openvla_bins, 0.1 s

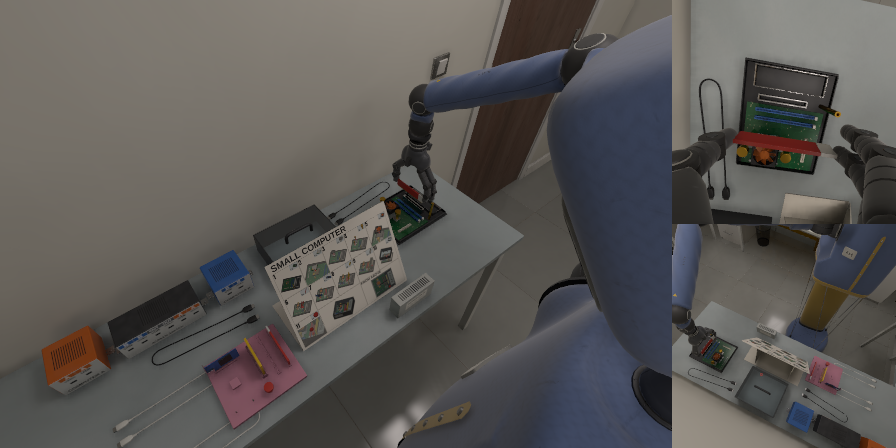R 281 -140 1364, 3 68 74, 67 53 -52, 130, tips 0 -73 176, 15 84 178, -15 76 177. Base. Camera 1065, -3 -67 -74

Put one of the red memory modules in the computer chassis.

129 138 139 128 128 128 193 128 128 128 128 128 128 128 128 128 128 128 128
